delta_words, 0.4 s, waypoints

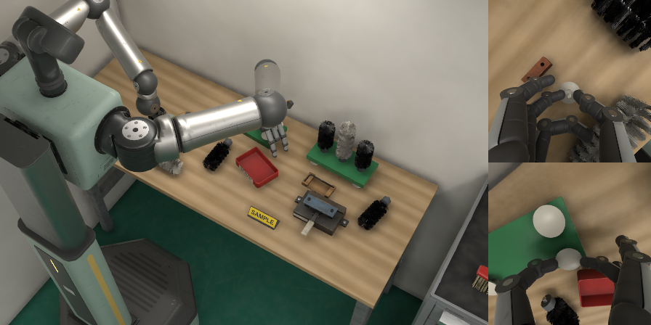R 37 1659 1304, 0 100 -1, 54 0 -84, 30, tips 0 -26 129, 23 78 145, 0 22 131, -23 77 145. L -266 1674 1290, 31 95 5, 10 2 -100, 11, tips 0 14 145, 23 -31 146, 0 -14 144, -23 22 97. Base. Camera 1696, -2 81 58, 100 3 0

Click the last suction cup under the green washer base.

R down 7 close 15t500513494i500500500m500479489r500500500 L up 6 tipaway 0 close 11t500489495i500500500m500511496r500500500 B500500500
